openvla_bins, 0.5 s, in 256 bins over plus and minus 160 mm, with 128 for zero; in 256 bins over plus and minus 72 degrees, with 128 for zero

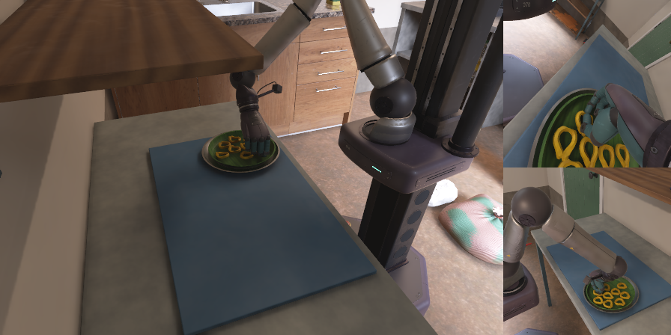R 27 -38 1014, 0 81 59, 34 55 -76, 0, tips 17 38 107, 19 51 108, 6 43 70, -10 41 62, -22 40 56. Base. Camera 586, -1 -81 -59

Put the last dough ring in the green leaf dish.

128 120 123 128 128 128 12 128 121 129 126 138 129 128 128 132 128 127 131 129 128 130 128 128 128
